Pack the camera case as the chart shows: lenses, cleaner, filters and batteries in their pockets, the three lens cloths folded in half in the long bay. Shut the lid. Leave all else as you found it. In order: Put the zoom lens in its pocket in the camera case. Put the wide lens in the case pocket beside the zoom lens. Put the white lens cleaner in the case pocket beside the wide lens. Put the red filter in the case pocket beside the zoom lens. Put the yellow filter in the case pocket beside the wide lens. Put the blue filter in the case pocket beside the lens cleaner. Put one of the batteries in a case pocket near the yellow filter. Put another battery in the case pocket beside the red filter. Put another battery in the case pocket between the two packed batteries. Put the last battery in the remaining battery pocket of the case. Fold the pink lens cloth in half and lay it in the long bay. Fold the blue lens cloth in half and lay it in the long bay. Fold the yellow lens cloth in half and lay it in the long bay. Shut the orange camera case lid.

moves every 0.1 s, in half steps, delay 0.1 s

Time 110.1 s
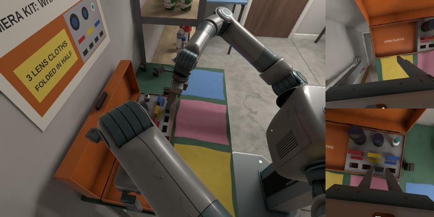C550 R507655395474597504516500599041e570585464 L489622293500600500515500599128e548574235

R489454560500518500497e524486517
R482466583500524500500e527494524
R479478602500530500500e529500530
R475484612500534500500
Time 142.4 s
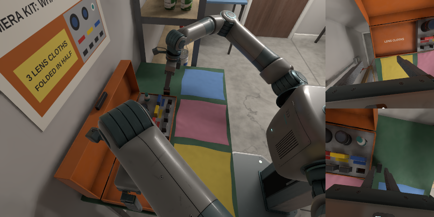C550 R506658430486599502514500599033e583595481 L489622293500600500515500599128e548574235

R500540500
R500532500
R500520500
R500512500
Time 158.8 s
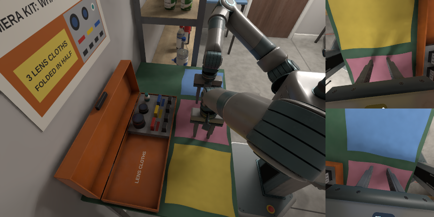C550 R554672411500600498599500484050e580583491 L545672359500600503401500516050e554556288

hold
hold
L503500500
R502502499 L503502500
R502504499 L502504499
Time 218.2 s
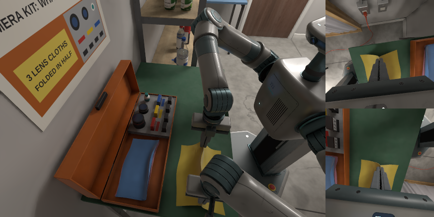C550 R543659341499600498599500484002e546572426 L535659289501600503401500516002e603594236

R498442501 L501440502
R498442501 L501442502
R497440503 L500442503
R491440502500500503500e516478500 L493440503
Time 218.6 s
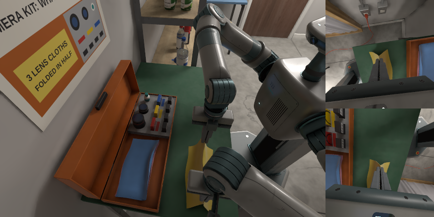C550 R543650341500600497599500484002e548569427 L535650289501600503401500516002e603591237

R485440504e517476499 L485438504500500503500
R478440505501500504500e516480497 L478440505
R468442505502500506500 L470442504499500506500
R458446505501500507500 L458446505501500507500e482472525
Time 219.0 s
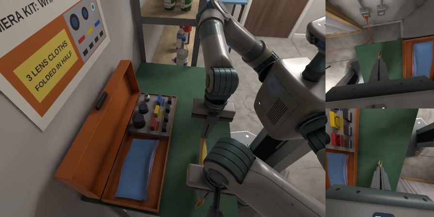C550 R541640341499600497599501484002e551565428 L533640289500600503401500516002e602587240

R449452507500500510500 L448450506500500510500
R439458510502500512500 L438458509502500512500
R430464512503500513500 L430466512501500514500
R422474514503500516500 L422474514503500516500
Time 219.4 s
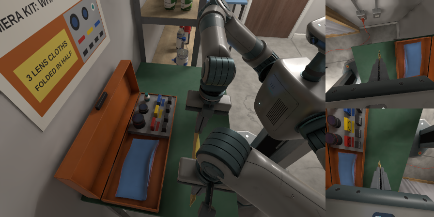C550 R533633342494600498599505484002e552564427 L525632289496600504401495516002e599582244

R416482514503500516500 L416482514503500516500
R412488515503500516500 L412486515501500517500e458496531
R409490517503500516500 L410490516502500519500e458496531
R409492517502500519500 L409492517502500519500
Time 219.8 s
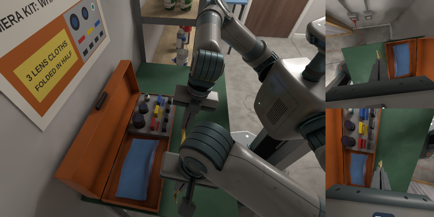C550 R520629344487599499598513485002e552564426 L512629291488599505402488516002e593581248

R409492517502500519500 L409492517502500519500
R409494517502500519500 L409492517502500519500
R409494517502500519500 L409494517502500519500
R411496517502500519500 L409496517502500519500
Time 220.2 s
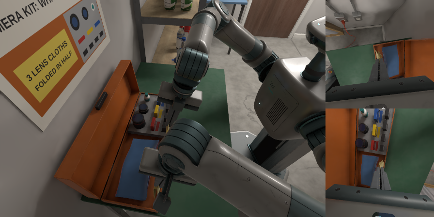C550 R505628346478598501596522485002e550566425 L497628294479598506404478516002e586581253

R414496518503500516500e493516485 L413498516503500516500
R416500516503500516500 L416500516503500516500
R416502516503500516500 L419502517503500516500
R420506515501500514500 L420504515501498514500e459512538
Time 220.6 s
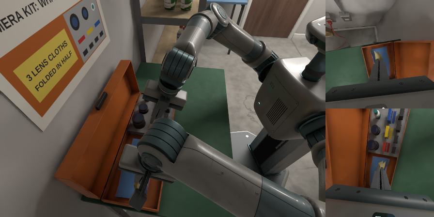C550 R491628348470595502594530485002e549569423 L482628296471595508406470515002e579583259

R423508516501500514500 L422508514501498514500e459512538
R429512514500500513500 L429512514500498513500
R436516513502500512500 L436516513500500513500
R445522511502500509500 L445522511500500510500
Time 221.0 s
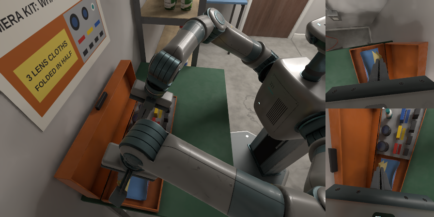C550 R478629350463593503592537485002e547572421 L470630298464593509408463514002e573584264

R452524510502500509500 L452524510502500509500
R463528509 L462528507
R473530508 L472528507
R482528507500500503500 L482526507500500503500
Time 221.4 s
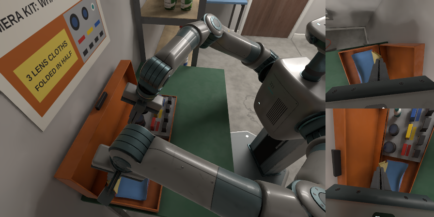C550 R469634352459591504590541486002e545576420 L461634299460591509410459514002e568588268

R488524504 L489524506
R493518503 L495518504
R497512503 L497512503
hold
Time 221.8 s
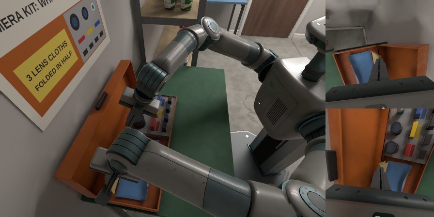C550 R466638352458591504590542486002e544579420 L458638300459591509410458514002e567590268

hold
hold
R503498503
hold
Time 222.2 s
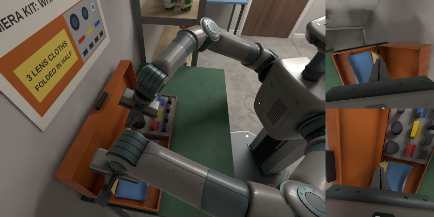C550 R466639352458591504590542486002e543579420 L458639300459591509410458514002e566591268

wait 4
R503500503 L504500502
R504504502 L504502502
R506508501 L506508501
R507514502 L507514502
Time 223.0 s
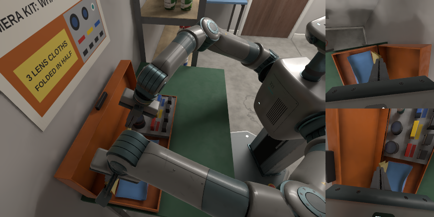C550 R466639352458591504590542486002e543579420 L458640300459591509410458514002e566591268

R510518502 L511520501
R514522502 L514522502
R517524499 L518522501
R522524498 L521522501
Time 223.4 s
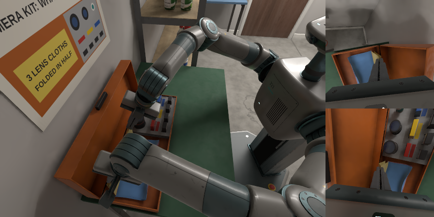C550 R467642352458591504590542486002e543580421 L459643300459591509410458514002e567592266

R524522498 L524520498501502502500
R529520497 L529520497
R530520499 L530518496
R532520498 L532518498
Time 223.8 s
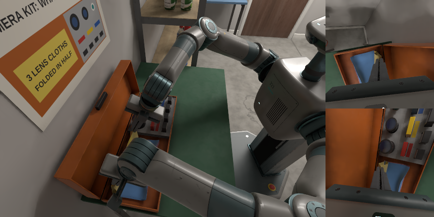C550 R470646351458591504589542486002e542580423 L462647299459591510411458514002e570593262

R532520498 L532518498
R532520498 L532520498
R532520498 L530520496e516502482
R532520498 L530520496e515502483
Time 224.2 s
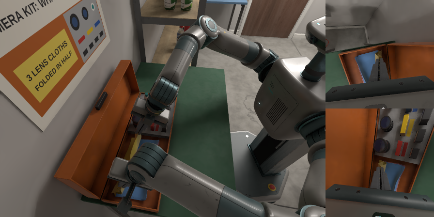C550 R475650351458591504589542486002e543579424 L467650299458590510411457515002e573594258

R530520499 L532520498
R530520499e503498497 L532520498
R532520498 L530520496
R532520498 L530520496
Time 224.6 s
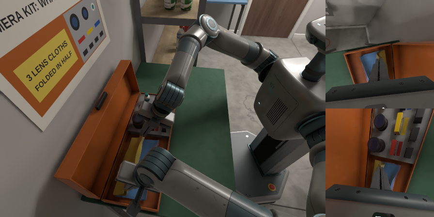C550 R480653350458591504589542486002e543578425 L472654298459590510411457515002e577594254

R532520498 L530518499
R529520497 L529518497
R527520499 L527518499
R526520497 L527520499
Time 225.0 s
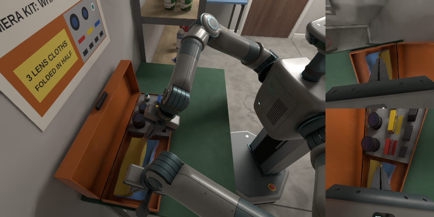C550 R484657349458591504589542486002e543577425 L476657297458590510411457514002e580596251

R526518497 L526520497
R526518497 L524518498498500501500
R524518498 L524518498
R526518500500500503500 L524518498
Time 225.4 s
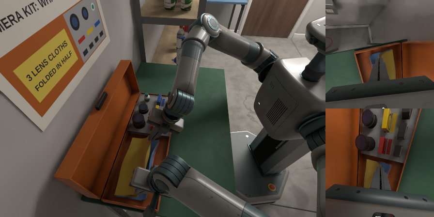C550 R488660348458591504589542486002e544577424 L480661296458590510411457515002e582597248

R524518498 L524518498
R524518498 L524516498501500502500
R522516498 L523514500
R520514499 L519512498
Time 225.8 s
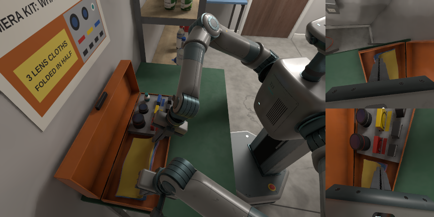C550 R492664348457590504589543486002e544577424 L484664296458590510411457515002e585599245

R516510500 L516510500
R511506501 L510506500
L507504502
L504500502
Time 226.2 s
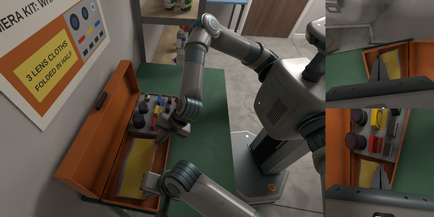C550 R494666348457590504589543486002e544577423 L486666295458590510411456514002e587600244

hold
L503498500498500501500
hold
hold
hold
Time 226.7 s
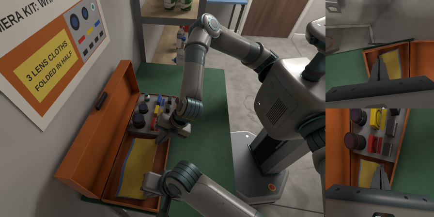C550 R495666348457590504589543486002e544577423 L486666295457590510411456515002e587600243

R501498502501500502516 L501496502500500500516
hold
hold
hold
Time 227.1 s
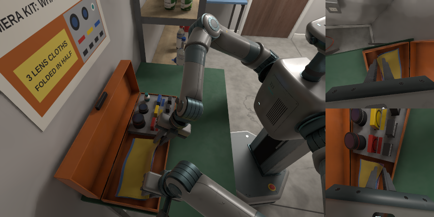C550 R495666348457590504589544486018e544577423 L486666295457590510411456515018e587600243

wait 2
R504496502499500498500 L503494503
R506492501497500497500 L504492502499500498500
R507484502498500494500 L507484502499500496500
R508478501498500491500 L508478501498500491500
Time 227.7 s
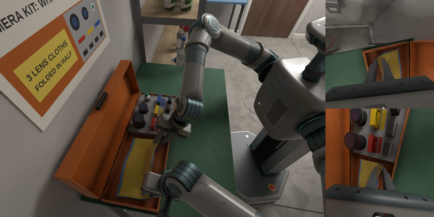C550 R495666348457590504589543486018e544577423 L487666295458590510411457515018e587600243

R511470501498500488500 L511470501498500488500
R513464500497500487500 L512462503497500487500e486472521
R516458500497500484500 L514456502497498484500
R516454500496500483500 L515452503496498483500
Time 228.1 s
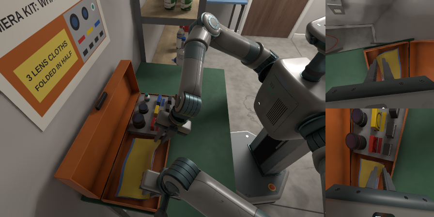C550 R496662347462592503591538486018e544577425 L488662295462592509409461515018e586597245

R514448502496500483500 L514446502496500483500
R513444500496500483500 L514442502496500483500
R513438500497500484500 L513438500496500483500
R513434500497500484500 L513434500497500484500
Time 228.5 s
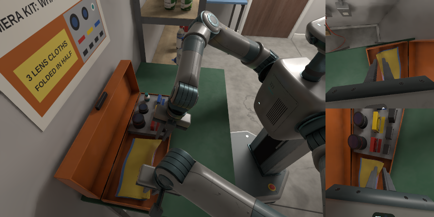C550 R498654347471596501595529485018e544576427 L490654295471596507406471515018e584592249

R511438501497500484500 L511438501497500484500
R508446501497500487500 L511446501497500487500
R507460502500500490500 L507458502497500490500
R506470501499500493500 L506468501
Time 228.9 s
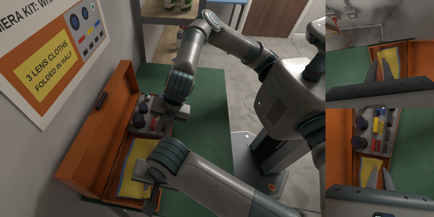C550 R500645347479598500597520485018e545575427 L491645295480598506403479515018e581588254

L504480502499500496500
hold
hold
hold
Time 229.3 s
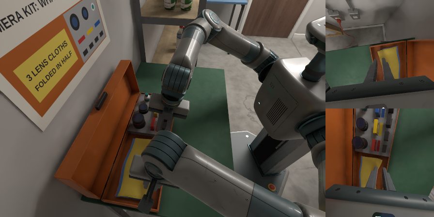C550 R500641347483598500597517484018e545574426 L492641295483598505403482516018e580586256

hold
R511498507
R521496514e503490510
R540494524500500497500e506482526
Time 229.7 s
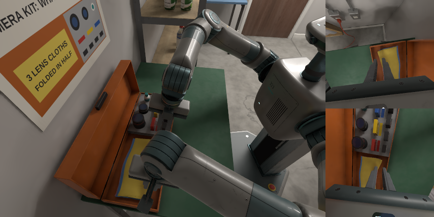C550 R501641347483598500597517485018e545574426 L492641295483598505403483515018e580586256

R558494533
R576494544501500494500
R590492551501500492500
R599492556501502492500
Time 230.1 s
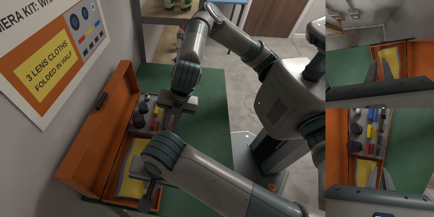C550 R510641352484599500598516485018e546570432 L492641295483598505403483515018e580586256

R604490560501502492500
R607492560501500492500e519470565
R607492560500500490500e522472562
R607494560500500490500
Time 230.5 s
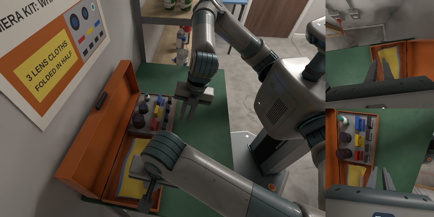C550 R526640361488599500598512484018e549565443 L492641295483598505403483515018e580586256

R607494560501500492500
R606496559501500492500
R608496557501500492500
R608500557
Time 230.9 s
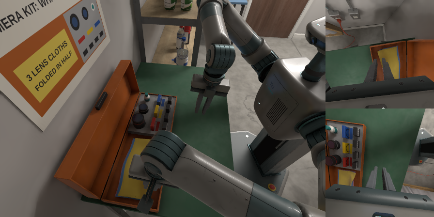C550 R542639370492600500598508484018e553560453 L492641295483598505403483515018e580586256

R608500557499500493500e524480550
R608502557499500493500e526480548
R606502559499500493500e528480547
R606502559499500493500e528482544
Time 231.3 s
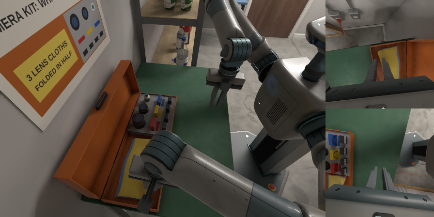C550 R559639379495600500599505484018e557557461 L492641295483598505403483515018e580586256

R604502555e528484541
R595500552501500494500e527486537
R585500545501500494500e522490531
R564500535e516492523
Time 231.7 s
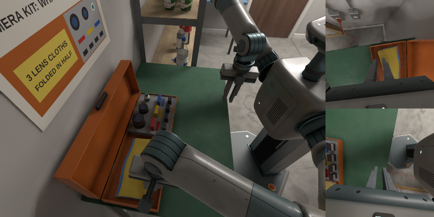C550 R575640387498600500599502484018e563553468 L492641295483598505403483515018e580586256

R546500525
R527500514
R515500509500500497500
hold
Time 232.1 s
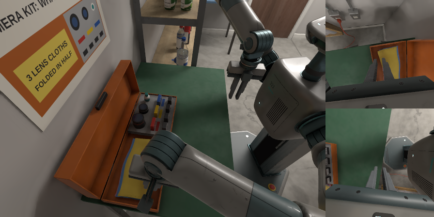C550 R582640391499600500599501484018e566551471 L492641295483598505403483515018e580586256

hold
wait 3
R500498500
R502500499
hold
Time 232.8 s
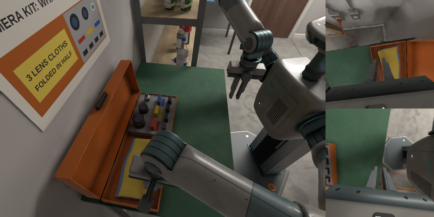C550 R582640391500600500599500484018e565552472 L492641295483598505403483515018e580586256

hold
hold
R501498502 L501498504500496500521
L499500508500490500500
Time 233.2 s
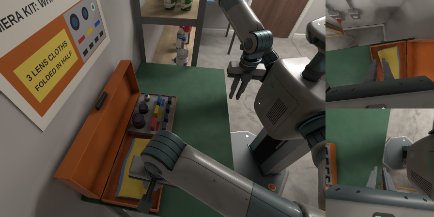C550 R582640391500600500599500484018e565552471 L492641295483598505403483515018e580586256

L497500515500482497500
L496502521502474496500
L494502528501466494500e475488533
L492506532502460493500e475486536
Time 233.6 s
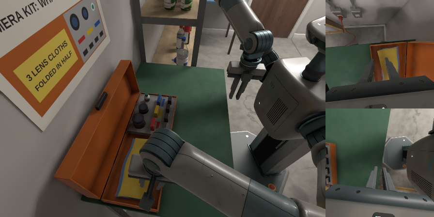C550 R582640391500600500599500484018e565552471 L491642296484599504402484507039e579585257

L492504535502456493500
L492506535502454493500
L492506535502454493500
L493506536501454492500
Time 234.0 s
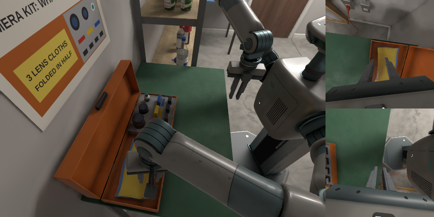C550 R582640391500600500599500484018e565552471 L490643301487599502402488484039e575583263

L493506536501454492500
L492506537501452492500
L492506537502452493500
L492506537502452493500
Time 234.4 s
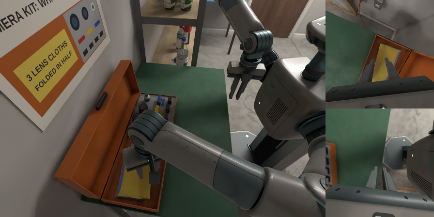C550 R582640391500600500599500484018e565552471 L488644307492600500409492460039e570582269

L493504536502454493500
L493506536502454493500
L493508536502454493500e474498547
L493512536502454493500
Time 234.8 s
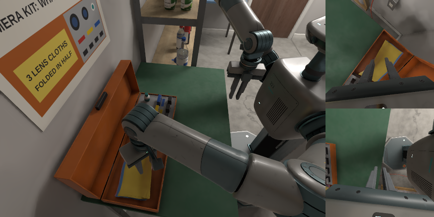C550 R582640391500600500599500484018e565552471 L487645312496600500422497437039e566581276

L493516536501454494500
L495520535500452497500
L496526534502452499500
L498532532500452500500
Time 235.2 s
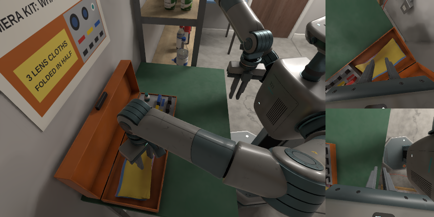C550 R582640391500600500599500484018e565552471 L485648318500600500441500419039e563581282

L499536534500454500500
L499536534500454500500
L499532531500458500500
L498528527500462500500
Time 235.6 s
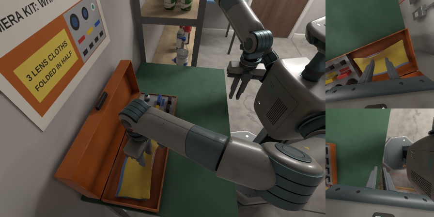C550 R582640391500600500599500484018e565552471 L485654323500600500464500407039e561582285

L499520521501470502500
L500514516501478502500
hold
hold
